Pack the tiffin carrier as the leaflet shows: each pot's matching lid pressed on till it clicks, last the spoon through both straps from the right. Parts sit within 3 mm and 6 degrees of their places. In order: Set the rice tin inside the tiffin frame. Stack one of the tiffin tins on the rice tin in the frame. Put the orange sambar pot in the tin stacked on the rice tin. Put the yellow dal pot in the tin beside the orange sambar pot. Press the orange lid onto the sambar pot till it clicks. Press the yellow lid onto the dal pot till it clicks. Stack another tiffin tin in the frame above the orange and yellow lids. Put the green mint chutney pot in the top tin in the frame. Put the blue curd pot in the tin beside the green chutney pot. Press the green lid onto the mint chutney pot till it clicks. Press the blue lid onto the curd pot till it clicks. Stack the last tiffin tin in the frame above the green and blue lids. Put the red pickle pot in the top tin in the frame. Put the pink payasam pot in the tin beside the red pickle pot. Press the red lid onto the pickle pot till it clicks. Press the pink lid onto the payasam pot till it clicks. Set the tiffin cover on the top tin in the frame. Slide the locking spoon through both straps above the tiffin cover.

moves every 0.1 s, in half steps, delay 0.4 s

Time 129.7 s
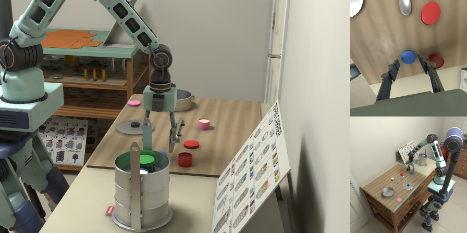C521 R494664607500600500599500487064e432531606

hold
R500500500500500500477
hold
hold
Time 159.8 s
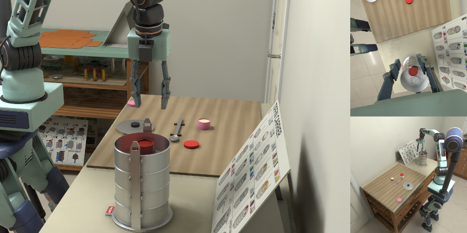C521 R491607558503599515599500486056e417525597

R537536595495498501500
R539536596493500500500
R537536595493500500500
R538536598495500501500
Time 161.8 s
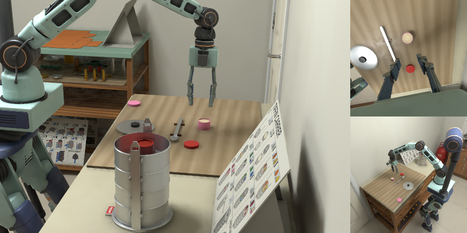C521 R529643660499600493599500487056e452542639

hold
hold
R500500500
hold
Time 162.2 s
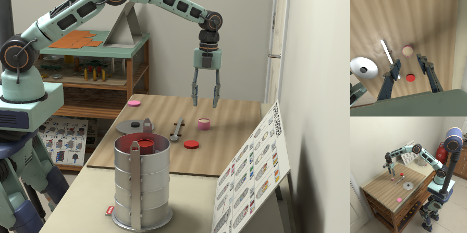C521 R532647670499600493599500487056e456548644

hold
hold
R500516500
R499534502
R499550502
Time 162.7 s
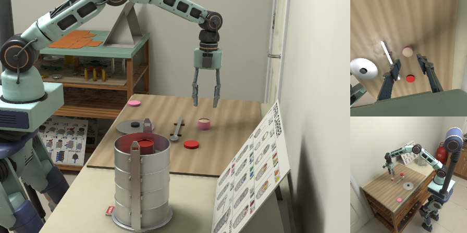C521 R533647670499600493599500487056e456548644

R499556502
R499550502
R500538500
R500526500
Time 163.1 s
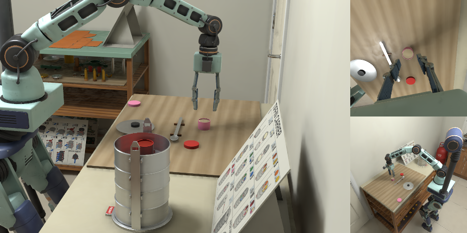C521 R532652670499600493599500487056e457549644

R500520500
hold
hold
R500500500
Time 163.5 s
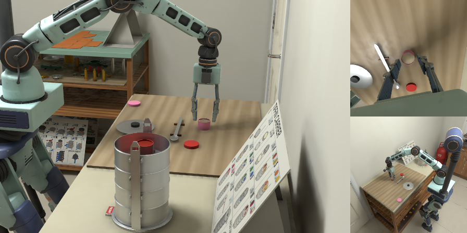C521 R532662670499600493599500487056e459554645

hold
R500500500500500500482
hold
hold
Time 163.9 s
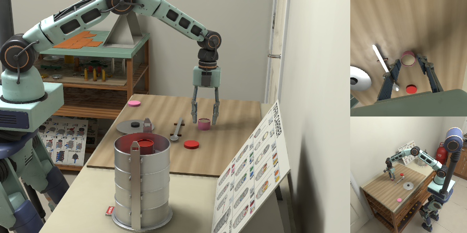C521 R532664670499600493599500487056e460555645

hold
R500496500
R500480500
R500458500
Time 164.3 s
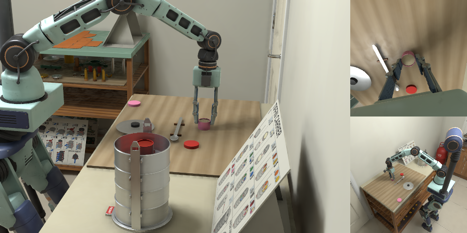C521 R532664670499600493599500487043e460555645

R497430494
R492412482
R481414452
R472430428499500502500
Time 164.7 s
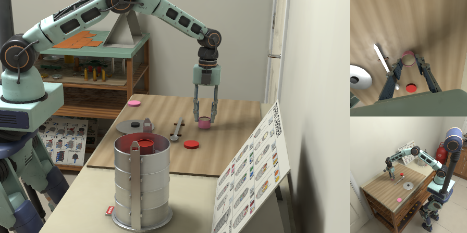C521 R532661670499600493599500487043e460554645

R467442414
R464448410
R463450407
R465452408
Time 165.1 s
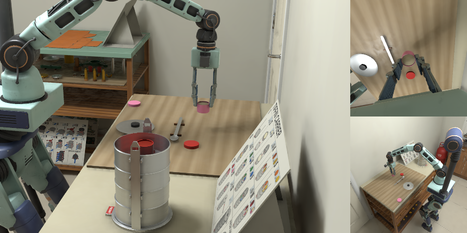C521 R530644663500600493599499487043e454544642

R465452408
R465454408
R463452407
R463452407
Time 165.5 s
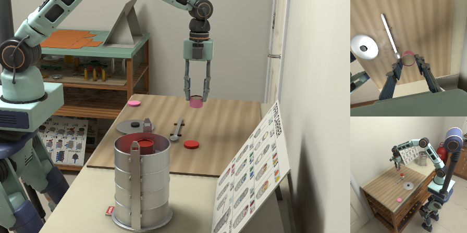C521 R522632643500600493599500487043e443533632

R463452407
R463452407
R463452407
R464452410
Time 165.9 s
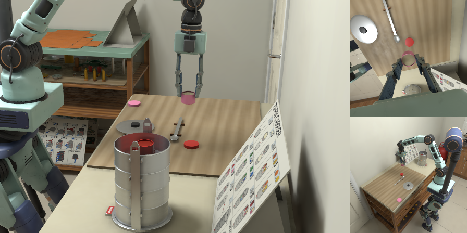C521 R515622623499600493599500487043e433526624

R465452408500502500500
R464452406
R464452406
R464454410
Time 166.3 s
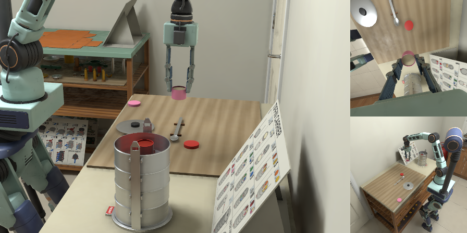C521 R507612603499600493599500487043e424521619

R465454408
R464454406
R465464404
R467480400
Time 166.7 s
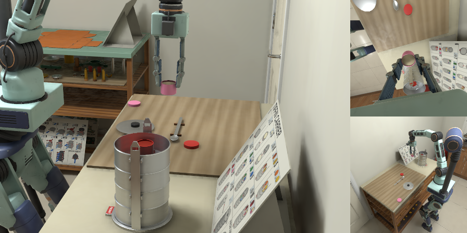C521 R500601583500600493599499486043e418519615

R471504398
R476524398500500500500
R481542404
R486554409
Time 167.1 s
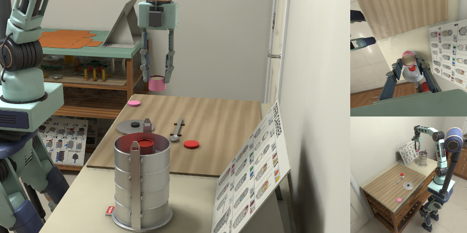C521 R492593562499600493599500486043e415519610

R488558417
R488552429
R490542441
R491534451
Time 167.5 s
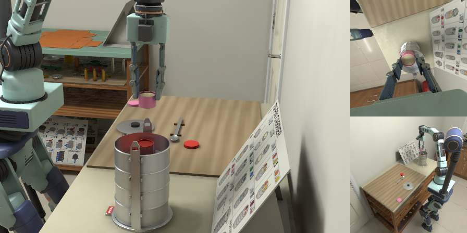C521 R487599540499600494599500486043e418525600

R495524465
R497516477
R499508490
hold
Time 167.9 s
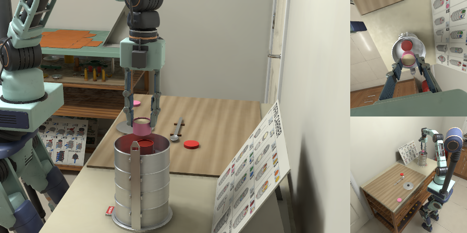C521 R485610524499600493599500486043e421533588

hold
hold
hold
R499512490
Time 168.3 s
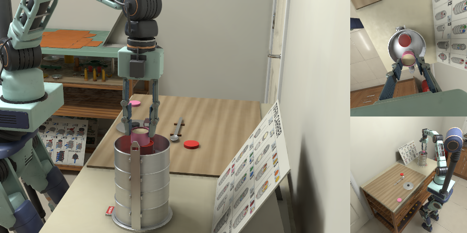C521 R485613521499600493599500486043e422535586

R498528480
R499546481
R501552491
R499544497
R498532499
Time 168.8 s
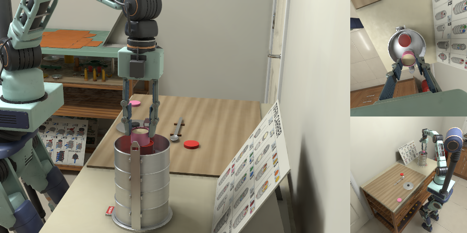C521 R485613521499600493599500486043e422535586

R500524500
R500516500
R500508500
R500506500
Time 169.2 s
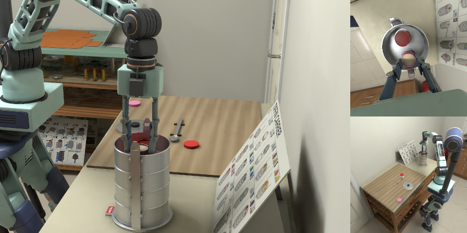C521 R485623518499600493599500486043e423538583

hold
hold
R500506500500500500513
R500504500
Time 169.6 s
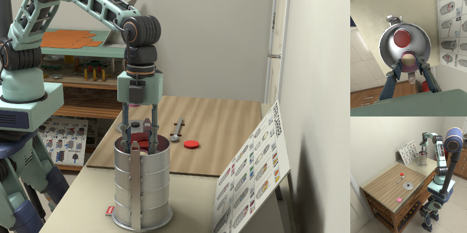C521 R484626518499600493599500486043e424539583

hold
R500494500
R500478500
R501458503
R502434513
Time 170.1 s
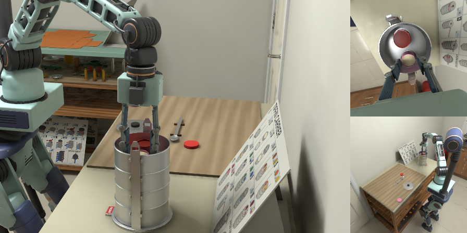C521 R484627518499600493599500486056e424539583

R505422528503496499500
R510432559507492500500
R515452587509488501500
R517470602509486501500
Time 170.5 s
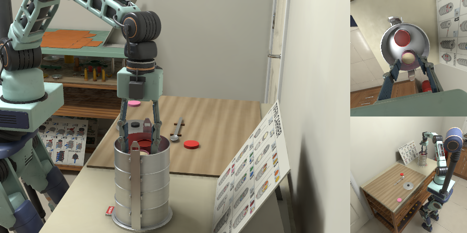C521 R484622518499600493599500486056e423538584

R518480605509486501500
R520494606512486500500
R525506605512486500500
R530522600511486502500
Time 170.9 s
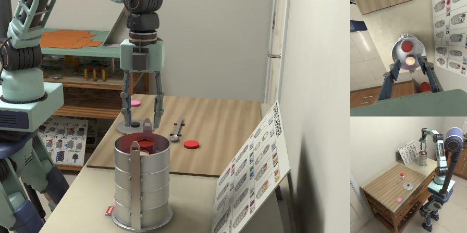C521 R486609530500600496600500492056e420531590

R534534598511484502500
R535544592512486500500
R534550589512486500500
R535554587511484502500
